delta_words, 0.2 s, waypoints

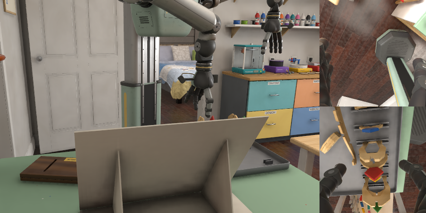R 163 273 1040, 0 100 0, -29 0 96, 85, tips 0 -53 145, 23 103 129, 0 50 147, -23 100 131. L 537 68 1407, 0 100 0, -69 0 -72, 126, tips 0 76 145, 23 -74 147, 0 -74 147, -23 -74 147. Base. Camera 439, 0 25 97, 100 -1 0

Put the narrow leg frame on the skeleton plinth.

R down 22 away 2 tipaway 0 close 7t500503500i500500501m500495500r500503497 L right 0 tipaway 0 B500500500
